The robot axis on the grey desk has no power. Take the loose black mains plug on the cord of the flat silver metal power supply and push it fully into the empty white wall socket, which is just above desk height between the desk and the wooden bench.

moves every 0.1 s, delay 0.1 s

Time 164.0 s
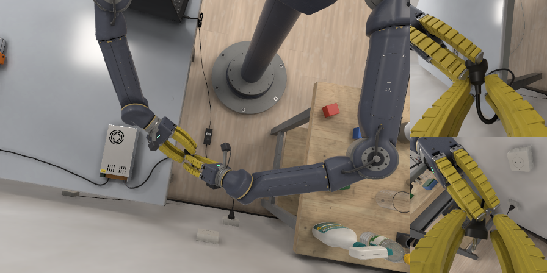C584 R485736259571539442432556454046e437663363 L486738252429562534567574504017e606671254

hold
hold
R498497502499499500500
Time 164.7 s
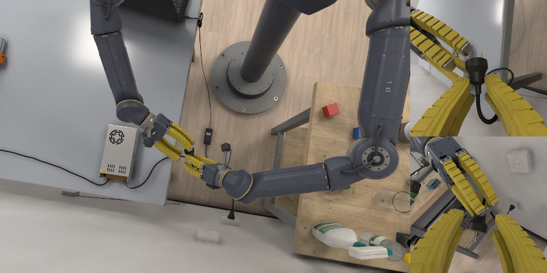C584 R480733262572538442432556453048e434662366 L486738252429562534567574504017e606671254

R472485522 L501502497503495500500
R478489518 L503503495505491501500
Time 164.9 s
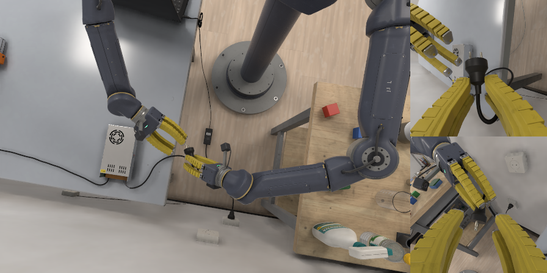C584 R474729267572538442432556453048e430659371 L486738252428562533567574506017e606671254

R485492512e491498515 L504503494507488502500
R493496506e495502509 L504505492509485502500
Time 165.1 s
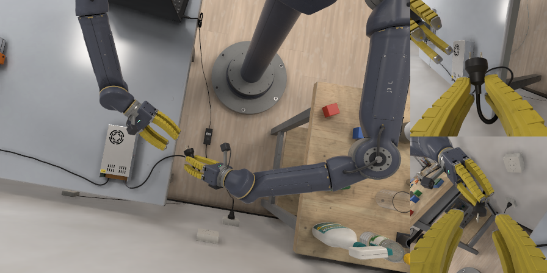C584 R470727271572538442432556453048e428657376 L487739251426560530565574514017e608672254

L503506492509484502500
L504505490509484502500
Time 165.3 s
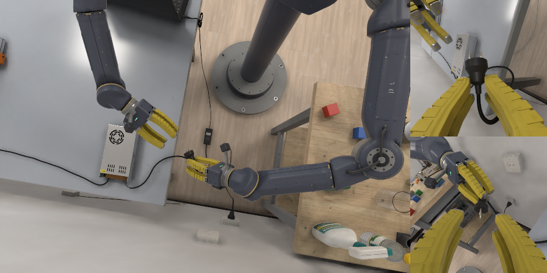C584 R468726272572538443432556453048e426657378 L487740249422557525562574527017e611674254

R500500500 L505505490509483503500
L505505491509483503500
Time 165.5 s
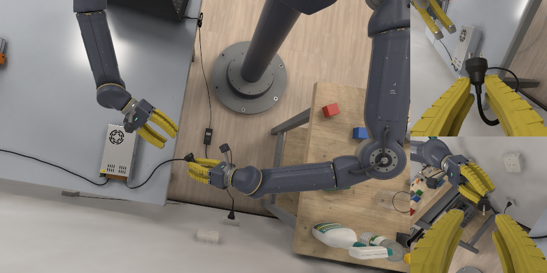C584 R469726271572538443433557452048e426658378 L488741247418554519557573539017e614675254

L505505491509483503500
L504505490510483502500
